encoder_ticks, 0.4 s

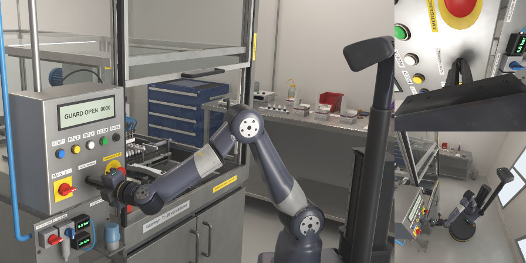R joints -3 39 85 -116 56 24, 686 -129 1150, 71 -71 -1, -21 -20 -96, 9. Torso joints 503. Camera 604 1168 1656, -17 -95 -26, -98 17 3
2009,2487,3011,734,2687,2325,9,503

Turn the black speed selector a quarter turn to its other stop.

2009,2484,3010,741,2677,1805,0,503
